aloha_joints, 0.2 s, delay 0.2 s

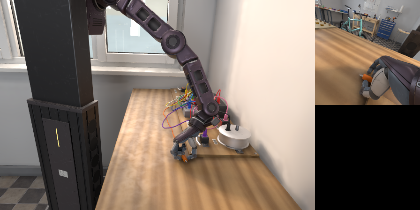R joints -14 61 -96 32 -21 56 -2, -156 -523 1, -39 -18 -90, -43 90 0, 11, tips 14 23 90, 14 56 91, 5 37 62, -8 34 55, -18 32 50. Torso joints 819. Base. Camera -738 -605 420, 89 28 -36, 31 -95 3
[-0.237, 1.069, -1.667, 0.562, -0.365, 0.984, -0.035, 0.14, 0.014, 0.023, 0.090, 0.014, 0.056, 0.091, 0.005, 0.037, 0.062, -0.008, 0.034, 0.055, -0.018, 0.032, 0.050, 0.819, 0.000, 0.000, 0.000]

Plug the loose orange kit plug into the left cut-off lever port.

[-0.236, 1.040, -1.665, 0.507, -0.365, 1.007, -0.041, 0.14, 0.014, 0.022, 0.090, 0.014, 0.056, 0.091, 0.005, 0.037, 0.063, -0.008, 0.034, 0.055, -0.018, 0.032, 0.050, 0.819, 0.000, 0.000, 0.000]
